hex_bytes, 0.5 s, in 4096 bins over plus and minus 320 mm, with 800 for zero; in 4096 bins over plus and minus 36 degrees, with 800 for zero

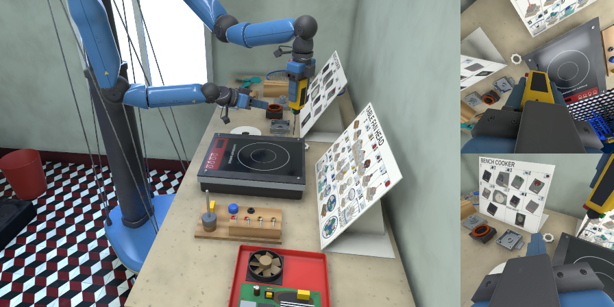R 115 553 1219, 90 36 27, 35 -20 -91, 0. L 219 472 1112, -2 100 1, -73 -1 -68, 46. Base. Camera 742, -1 53 85, 100 3 0

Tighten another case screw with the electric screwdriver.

800800800800800800FFF80778C83280D83277FA36800800800
